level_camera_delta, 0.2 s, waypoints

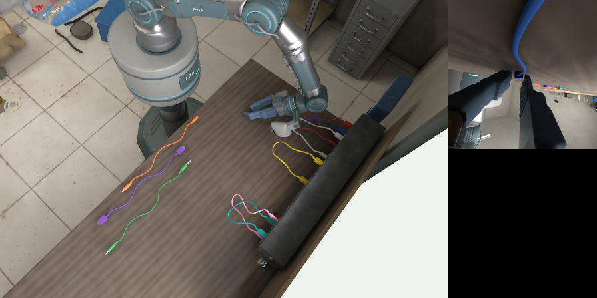R 124 1044 578, -86 50 1, -9 -14 -99, 21. Base. Camera 1067, 1 92 38, 100 -1 0

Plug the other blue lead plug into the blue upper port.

R500505500500500499500 B500500500
